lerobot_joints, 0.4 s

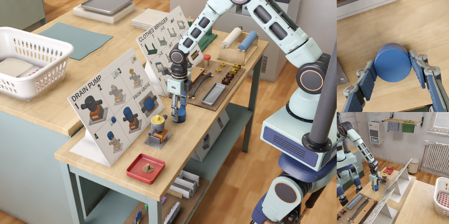R joints -10 48 9 101 -13 33 10, 507 147 37, -1 0 -100, 30 -95 0, 58. Torso joints 441. Camera -443 1108 1051, 58 -55 -60, -69 -73 0
{"j1.pos": -10.0, "j2.pos": 47.6, "j3.pos": 9.4, "j4.pos": 101.0, "j5.pos": -13.0, "j6.pos": 32.8, "j7.pos": 10.1, "grip.pos": 42, "t1.pos": 441.2}

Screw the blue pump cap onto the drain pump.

{"j1.pos": -8.4, "j2.pos": 45.2, "j3.pos": 11.7, "j4.pos": 101.6, "j5.pos": -14.8, "j6.pos": 35.0, "j7.pos": 4.4, "grip.pos": 36, "t1.pos": 441.3}
